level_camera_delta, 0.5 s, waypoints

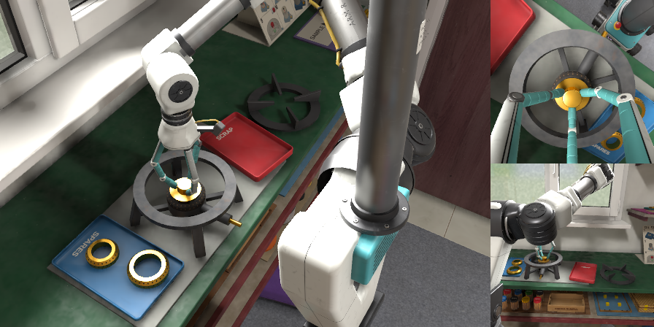R -119 861 743, 1 100 0, -48 0 -88, 31, tips 0 -22 199, 19 12 199, -18 11 200. Base. Camera 966, 2 73 69, 100 -2 0

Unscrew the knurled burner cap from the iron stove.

R500500501499361500485t500520493i477484490m525486489
